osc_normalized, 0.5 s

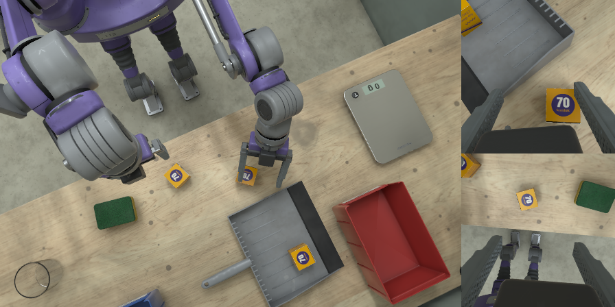R 523 -80 283, 0 0 -100, 0 -100 0, 80. L 635 130 98, 46 -29 -84, -55 -84 -1, 80. Camera 653 32 972, -12 7 -99, 41 91 1

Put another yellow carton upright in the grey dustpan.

[0.000, 0.000, 0.000, 0.000, 0.000, 0.000, -1.00, -0.233, -0.025, -0.049, 0.023, 0.049, -0.148, -0.99]
